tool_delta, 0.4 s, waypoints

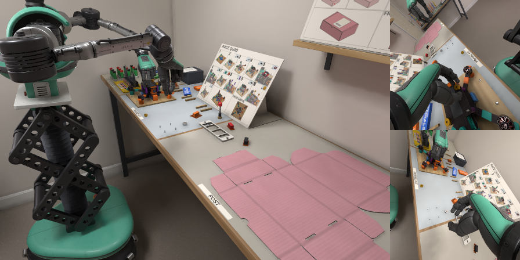R -99 308 889, 1 100 1, 22 -1 98, 23, tips 15 28 124, 23 66 125, 6 66 125, -10 41 66, -21 39 60. L -253 402 1264, 0 100 1, -43 -1 90, 23, tips 15 -27 125, 24 -65 125, 6 -65 125, -10 -41 66, -22 -39 60. Base. Camera 494, 0 47 88, 100 1 0

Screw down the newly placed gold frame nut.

R500501500500500501501t500500500i500500500m500500500r500500499l500500500 L502501500500500434501t501499500i500500500m500500500r500499499l500500499 B499500500
